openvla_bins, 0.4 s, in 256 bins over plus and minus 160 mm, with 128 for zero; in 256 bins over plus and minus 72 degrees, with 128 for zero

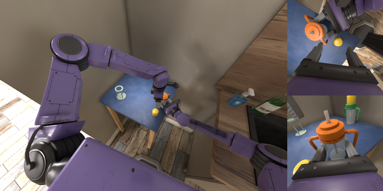R 145 38 735, -48 -52 71, 87 -39 30, 56. L 97 33 613, 10 61 79, -20 79 -58, 76. Base. Head 22 52. Camera 648, 0 -61 -79

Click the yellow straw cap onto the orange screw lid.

128 128 128 128 128 128 136 121 159 154 126 106 97 207 128 128 128 128 128
